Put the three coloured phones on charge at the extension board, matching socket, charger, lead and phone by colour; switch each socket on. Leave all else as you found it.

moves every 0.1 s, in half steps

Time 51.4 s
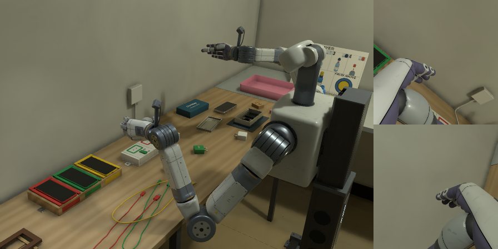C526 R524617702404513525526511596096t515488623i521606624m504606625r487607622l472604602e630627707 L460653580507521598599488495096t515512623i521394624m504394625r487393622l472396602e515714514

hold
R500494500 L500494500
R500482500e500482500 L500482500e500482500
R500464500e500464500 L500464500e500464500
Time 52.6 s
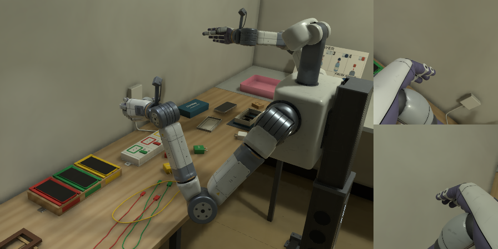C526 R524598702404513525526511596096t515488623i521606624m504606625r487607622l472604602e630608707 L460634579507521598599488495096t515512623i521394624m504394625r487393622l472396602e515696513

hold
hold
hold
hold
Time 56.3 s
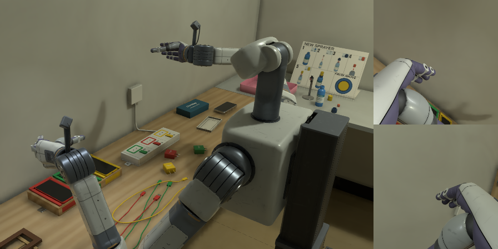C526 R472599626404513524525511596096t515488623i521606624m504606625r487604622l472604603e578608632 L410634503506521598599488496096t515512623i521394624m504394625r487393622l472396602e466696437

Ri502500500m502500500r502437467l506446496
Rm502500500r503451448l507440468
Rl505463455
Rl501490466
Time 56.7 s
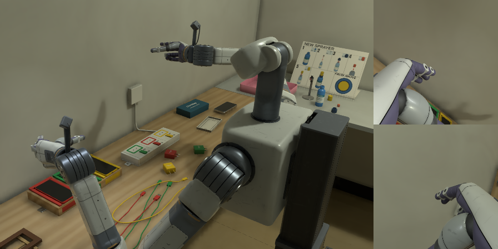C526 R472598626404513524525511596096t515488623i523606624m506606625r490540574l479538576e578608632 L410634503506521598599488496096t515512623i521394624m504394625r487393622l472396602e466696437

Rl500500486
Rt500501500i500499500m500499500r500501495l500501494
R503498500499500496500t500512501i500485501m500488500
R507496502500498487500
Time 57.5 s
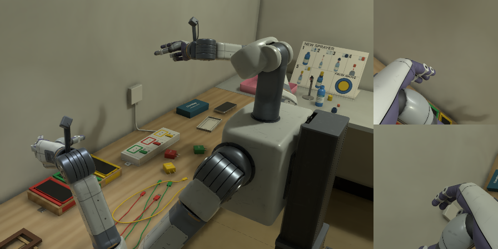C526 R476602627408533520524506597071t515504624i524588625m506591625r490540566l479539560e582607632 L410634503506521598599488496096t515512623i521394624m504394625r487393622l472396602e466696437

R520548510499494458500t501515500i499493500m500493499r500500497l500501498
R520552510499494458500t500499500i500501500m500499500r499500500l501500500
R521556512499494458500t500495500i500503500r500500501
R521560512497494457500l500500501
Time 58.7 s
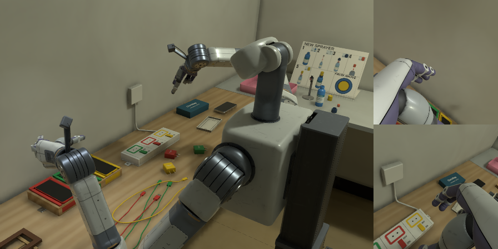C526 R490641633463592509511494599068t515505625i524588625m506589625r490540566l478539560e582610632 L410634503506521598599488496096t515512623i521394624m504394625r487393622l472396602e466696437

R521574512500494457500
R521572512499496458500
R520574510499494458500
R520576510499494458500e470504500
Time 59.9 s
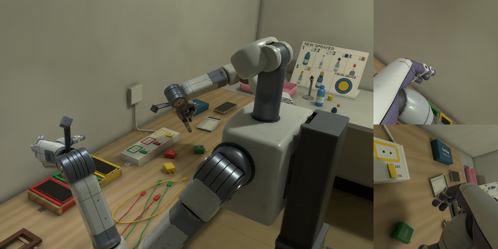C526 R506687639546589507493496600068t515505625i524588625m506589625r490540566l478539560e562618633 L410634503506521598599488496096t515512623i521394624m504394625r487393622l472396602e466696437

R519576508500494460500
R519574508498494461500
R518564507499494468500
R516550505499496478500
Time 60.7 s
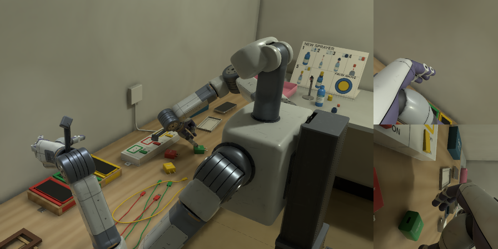C526 R512704641570571508488500599068t515505625i524588625m506589625r490540566l478539560e551627631 L410634503506521598599488496096t515512623i521394624m504394625r487393622l472396602e466696437

hold
R502502499t500505500i500495500m500495500
R509518498
R516534498i500495500m500495500
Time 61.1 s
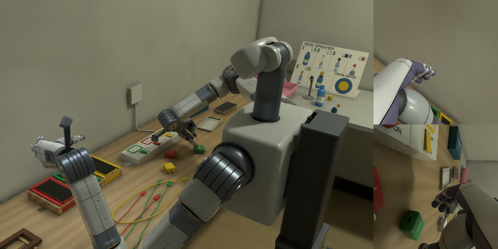C526 R513705641570571508488500599061t515509625i524584625m506585625r490540566l478539560e551628631 L410634503506521598599488496096t515512623i521394624m504394625r487393622l472396602e466696437

R519542498t500504500i500495500m500495500
R518540501t500504500i500495500m500495500
R516536501t500504500i500495500m500495500
R512528503t500504500i500495500m500495500
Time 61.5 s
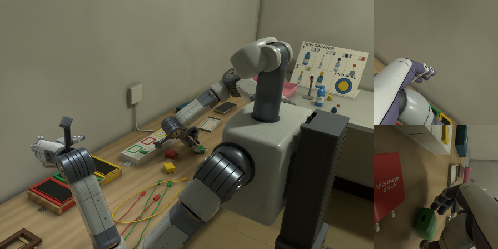C526 R516713640570571508488500599051t515513625i524578625m506579625r490540566l478539560e552631631 L410634503506521598599488496096t515512623i521394624m504394625r487393622l472396602e466696437

R507516502t500504500i500495500m500495500
R503508500t500504500i500495500m500495500
Rt500504500i500495500m500495500
Rt500504500i500495500m500495500
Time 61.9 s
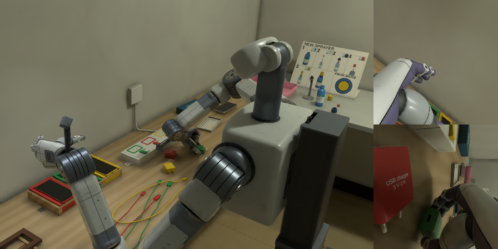C526 R517715641570571508488500599040t515518625i523573625m506573625r490540566l478539560e552633631 L410634503506521598599488496096t515512623i521394624m504394625r487393622l472396602e466696437

Rt500505500i500495500m500495500
Rt499500500i500495500m501500500
Rt500509498i500496499m500495498r500500499
Rt502526493i499489497m500488495r500500497l500500498
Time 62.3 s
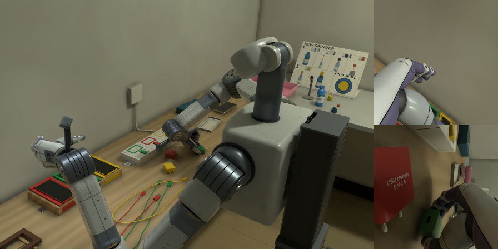C526 R517715641570571509488500599036t515519624i523570625m506570625r490540566l478539560e552633631 L410634503506521598599488496096t515512623i521394624m504394625r487393622l472396602e466696437

Rt504540485i498482494m499481492l501500497
Rt504541484i498479493m499480491r500500497
Rt503537487i498480494m499480493r500500497l501501497
Rt502529492i499484496m499484495r500500497
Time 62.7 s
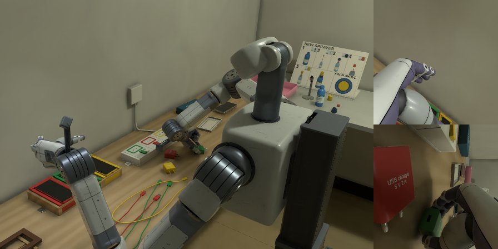C526 R517715641570571508488500599034t515521624i523570625m506570625r490540562l479540556e552633631 L410634503506521598599488496096t515512623i521394624m504394625r487393622l472396602e466696437

Rt502529491r500500497l500500498
R498490501r500500497l500500498
R494472499501500502500i499485496l500500498
R485454496503502510500r500501497l500501498
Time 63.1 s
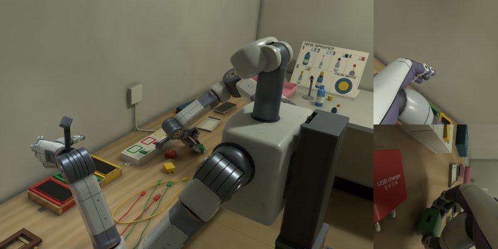C526 R516712640569571509488500599034t515521624i523570625m506570625r490540558l479540553e552631631 L410634503506521598599488496096t515512623i521394624m504394625r487393622l472396602e466696437

R474442492506508521500e512464503
R463440491507512530500
R453444491509512536500r499501499l500501499
R447452490509512538500
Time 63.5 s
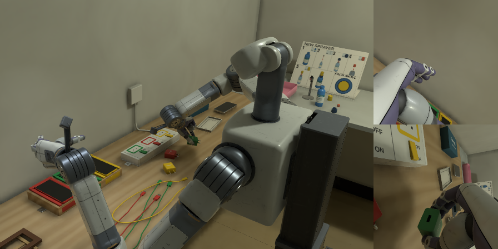C526 R508701639554584509496492600034t515521624i523570625m506570625r490542556l478541552e554625631 L410634503506521598599488496096t515512623i521394624m504394625r487393622l472396602e466696437

R446458488509514538500
R445464487508514537500
R444468485508514537500
R444472485509512538500r500501499
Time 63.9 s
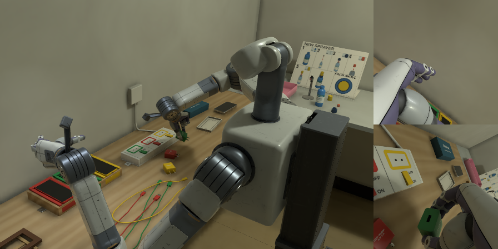C526 R496695636531594510508487599034t515521624i523570625m506570625r490542556l478542551e553623631 L410634503506521598599488496096t515512623i521394624m504394625r487393622l472396602e466696437

R444474485509512538500
R445478487509512538500
R445482487509514538500
R444486485509514538500
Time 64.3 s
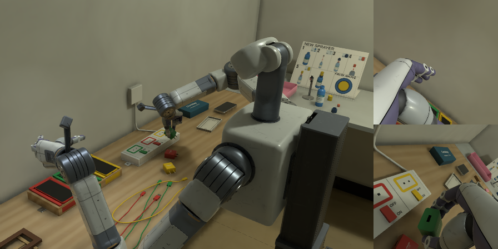C526 R484691634507599514521484597034t515521624i523570625m506570625r490543556l478542551e551623630 L410634503506521598599488496096t515512623i521394624m504394625r487393622l472396602e466696437

R441488485509514538500
R444490485508512537500
R444492485509512538500
R446496485509514538500
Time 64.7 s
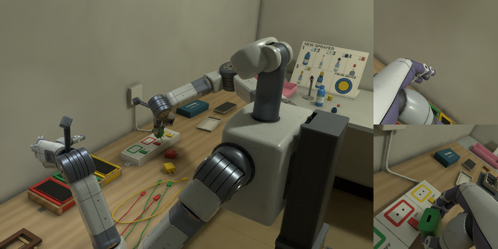C526 R472689631483596521533486593034t515521624i523570625m506570625r490543556l478542551e546624628 L410634503506521598599488496096t515512623i521394624m504394625r487393622l472396602e466696437

R445498487509514538500
R446502485509512538500
R446508485509512538500
R449512486509514538500
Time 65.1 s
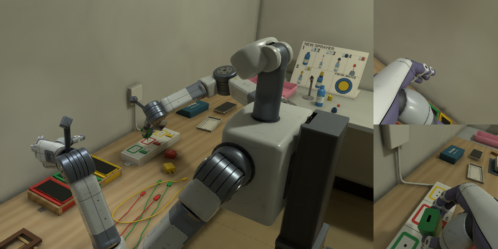C526 R460689629461587529545490589034t515521624i523570625m506570625r490543556l478542551e540628626 L410634503506521598599488496096t515512623i521394624m504394625r487393622l472396602e466696437

R449518486509514538500
R455524487509512536500
R462532489508510534500
R474536492506508528500
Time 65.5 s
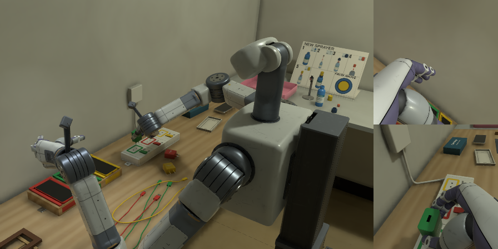C526 R451694627444574538553497585034t515521624i523570625m506570625r490543556l478542551e533635622 L410634503506521598599488496096t515512623i521394624m504394625r487393622l472396602e466696437

R484536495503506518500e483516488
R493526498502504509500e484504489
hold
R500502500
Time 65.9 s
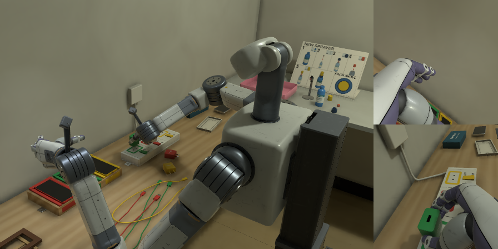C526 R449698626441570540556499583034t515521624i523570625m506570625r490543556l478542551e531637620 L410634503506521598599488496096t515512623i521394624m504394625r487393622l472396602e466696437

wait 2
R501500502500500497500
R504500502
R504510502
R503520500499500498500
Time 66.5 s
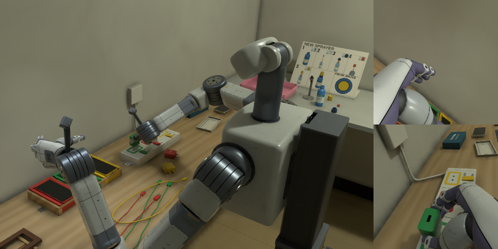C526 R450699627442571540555498583034t515521624i523570625m506570625r490543556l478542551e531637620 L410634503506521598599488496096t515512623i521394624m504394625r487393622l472396602e466696437

R500528500
R500528500502500499500
R500530500505500496500
R500534500508500494500t502534489i498482495m500483493
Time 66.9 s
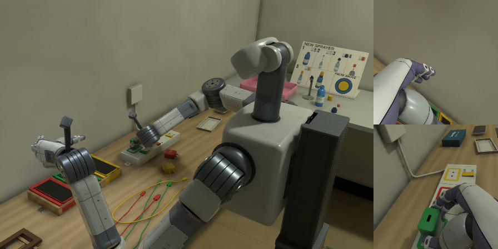C526 R450703627442571541555497583034t516521624i524570625m506570625r490543556l478542551e530640619 L410634503506521598599488496096t515512623i521394624m504394625r487393622l472396602e466696437

R499538498507500492500t502537487i498480494m500481492
R500544500505500494500t502541484i497478493m499479491
R500538503504500495500
R500534503t501541484i497478493
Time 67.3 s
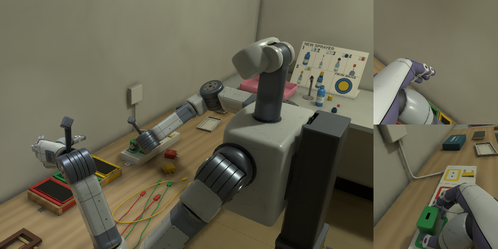C526 R450705626443569545555491583033t519522624i524571626m507570625r490543556l478542551e528642617 L411633502506520598599488496096t515512623i521394624m504394625r487393622l472396602e466696437

hold
hold
R500522503498500497500t499521494i498488497m499489496
R498512501499500498500t499500500i499500500m500499500e496488498
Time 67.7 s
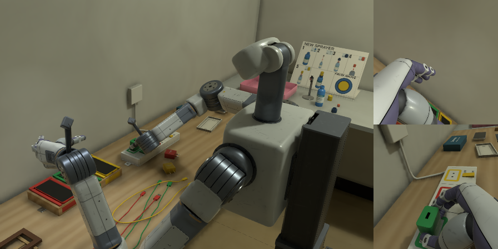C526 R450705626443569545554491583034t520522624i524571626m507570625r490543556l478542551e528642618 L411634502506520598599488496096t515512623i521394624m504394625r487393622l472396602e466696437

R498506501t500498500i500502500m500502500e492480496
R500498500500502500500t499496500i500504500m500504500e492478496
R503488498t498491500i500510500m500510500r500499502l500499501
R508478494t496482500i500516500m500517500r500498506l500500503
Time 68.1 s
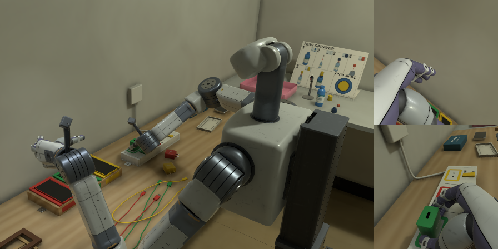C526 R450705626443569545555491583045t520517624i524577626m507576625r490542556l478541551e527638617 L410634503506521598599488496096t515512623i521394624m504394625r487393622l472396602e466696437

R514470489t496488500i500512500m500513500r500499505l500499504
R518460487
R516458485r500500502l501497504
R515466486t499501500m499500500r500500502l501498503
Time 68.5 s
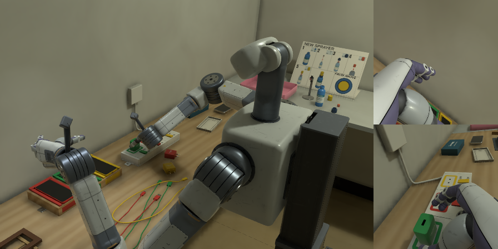C526 R453698624443569545555491583069t516505624i524589626m507588625r490541561l478540556e529634619 L410634503506521598599488496096t515512623i521394624m504394625r487393622l472396602e466696437

R510480493r500500502l501499503
Rr500500502
Rr500500502
Rr500500502l500500501
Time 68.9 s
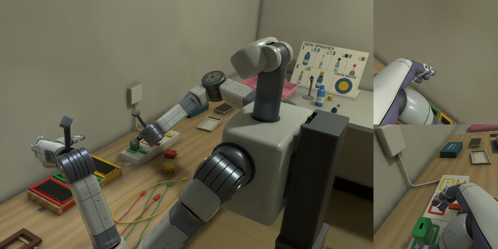C526 R454695623443569545555491583068t515505624i524589626m506588625r490541565l479539559e529632620 L410634503506521598599488496096t515512623i521394624m504394625r487393622l472396602e466696437

hold
R500496500500504500500r500499501
R503486500498510501500e492490496
R504480499495520504500e486478488
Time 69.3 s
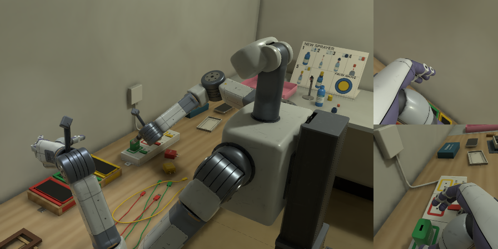C526 R455694623445569547558492581068t515505624i524589626m506588625r490540566l478539560e529632619 L410634503506521598599488496096t515512623i521394624m504394625r487393622l472396602e466696437

R507480500492530506500e477478482
R510486500492538506500e473476478
R511488502491540504500e472478476
R512494503491542504500e475480476
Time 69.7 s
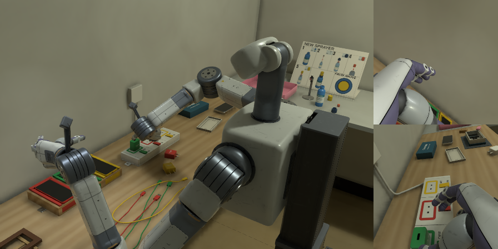C526 R457691623455570555577499564068t515505624i524589626m506588625r490540566l478539560e524627615 L410634503506521598599488496096t515512623i521394624m504394625r487393622l472396602e466696437

R511494502489542506500e474478475
R511494502490542507500e478478477
R511494502490540507500e479482478
R512496503490540507500e485486484
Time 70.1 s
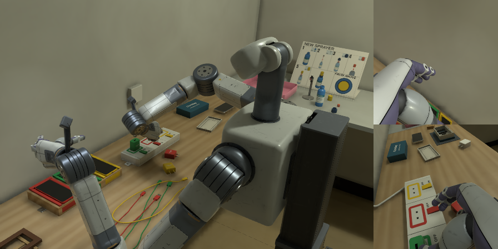C526 R460690624468572562592506540068t515505624i524589626m506588625r490540566l478539560e520623611 L410634503506521598599488496096t515512623i521394624m504394625r487393622l472396602e466696437

R512498503489540506500e488494487
R512500503491540504500e486496485
R512500503491540504500e488498487
R512500503492540506500e491504492
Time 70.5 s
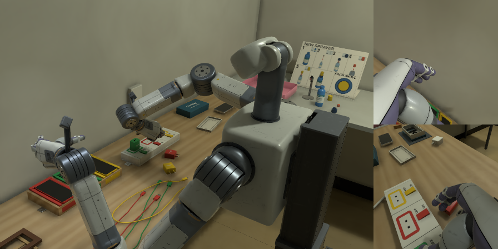C526 R463690625483575564599512513068t515505624i524589626m506588625r490540566l478539560e517622608 L410634503506521598599488496096t515512623i521394624m504394625r487393622l472396602e466696437

R512500503490540507500e495508496
R514502505490542507500e492502493
R512502506489540506500e495498494
R512502506489540506500
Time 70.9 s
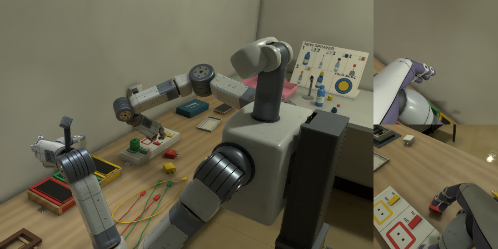C526 R466690625497579562597516484068t515505624i524589626m506588625r490540566l478539560e516622607 L410634503506521598599488496096t515512623i521394624m504394625r487393622l472396602e466696437

R514502505490540507500
R515504506492540506500
R513504508492540506500
R512504506489540506500
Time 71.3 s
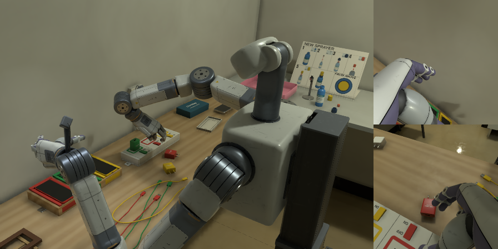C526 R469691626510582556588518457068t515505624i524589626m506588625r490540566l478539560e516625608 L410634503506521598599488496096t515512623i521394624m504394625r487393622l472396602e466696437

R514504505490542507500
R515504506490540507500
R515504506492540506500
R515506506489540506500
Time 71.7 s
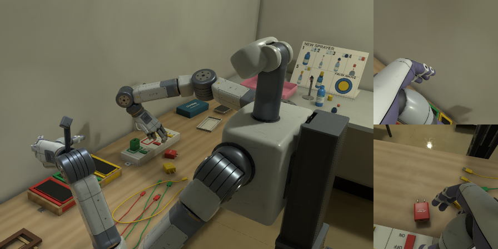C526 R473692627521586546572518433068t515505624i524589626m506588625r490540566l478539560e518628610 L410634503506521598599488496096t515512623i521394624m504394625r487393622l472396602e466696437

R515508506489542506500
R513506508490540507500
R513506508492540506500
R515508506492540506500
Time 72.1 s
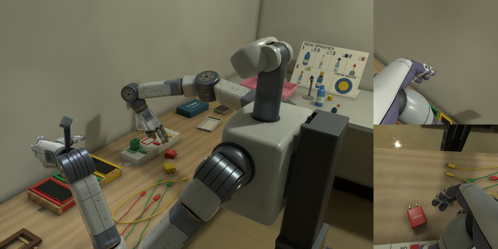C526 R476693628528590533550516415068t515505624i524589626m506588625r490540566l478539560e522631614 L410634503506521598599488496096t515512623i521394624m504394625r487393622l472396602e466696437

R516510508490542507500
R516508508490540507500
R516510508489540506500
R516512505489540506500
